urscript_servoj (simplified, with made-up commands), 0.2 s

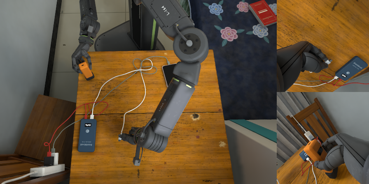R joints 10 -1 -69 96 -38 -34 128, 356 258 744, 11 96 -27, 99 -12 -1, 29, tips 13 17 104, 19 59 105, 6 59 105, -8 36 47, -18 35 43. L joints 96 96 -122 69 -51 66 -82, 364 591 748, 61 -65 -45, 41 -23 88, 0, tips 12 -35 104, 20 -46 106, 5 -47 104, -9 -35 47, -18 -35 43. Torso joints 592. Base. Camera 364 714 1551, -17 -29 -94, -85 53 0
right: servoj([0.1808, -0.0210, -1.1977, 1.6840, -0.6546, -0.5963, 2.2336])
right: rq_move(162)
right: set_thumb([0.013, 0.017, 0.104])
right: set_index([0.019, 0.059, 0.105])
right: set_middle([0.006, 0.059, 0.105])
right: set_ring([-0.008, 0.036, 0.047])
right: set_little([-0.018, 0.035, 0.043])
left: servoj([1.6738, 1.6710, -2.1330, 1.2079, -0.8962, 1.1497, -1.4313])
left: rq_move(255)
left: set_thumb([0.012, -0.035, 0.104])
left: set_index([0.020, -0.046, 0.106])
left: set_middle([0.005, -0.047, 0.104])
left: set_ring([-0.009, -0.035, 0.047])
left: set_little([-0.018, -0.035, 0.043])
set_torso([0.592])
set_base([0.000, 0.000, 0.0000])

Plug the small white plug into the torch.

right: servoj([0.1810, -0.0228, -1.2078, 1.6511, -0.6910, -0.5788, 2.2773])
right: rq_move(208)
right: set_thumb([0.014, 0.032, 0.101])
right: set_index([0.019, 0.054, 0.104])
right: set_middle([0.005, 0.051, 0.102])
right: set_little([-0.018, 0.035, 0.044])
left: servoj([1.6814, 1.8813, -2.0474, 1.5651, -0.9586, 0.9784, -1.3481])
left: set_thumb([0.019, -0.074, 0.077])
left: set_index([0.015, -0.024, 0.094])
left: set_middle([0.004, -0.028, 0.093])
set_base([0.000, 0.000, 0.0002])
